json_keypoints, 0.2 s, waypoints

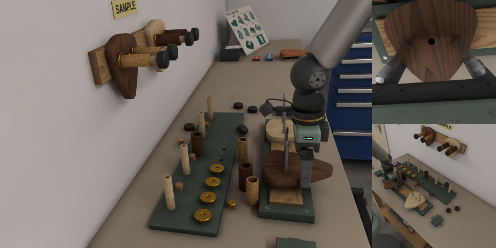R 360 107 60, -1 0 -100, 0 -100 0, 107. Base. Camera 430 763 482, 27 -87 -42, -96 -26 -9
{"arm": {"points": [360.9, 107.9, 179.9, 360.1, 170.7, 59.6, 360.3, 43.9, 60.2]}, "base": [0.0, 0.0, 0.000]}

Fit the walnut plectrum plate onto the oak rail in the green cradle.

{"arm": {"points": [360.9, 107.7, 163.2, 360.5, 165.6, 43.0, 360.7, 48.7, 43.4]}, "base": [0.2, 0.2, 0.000]}
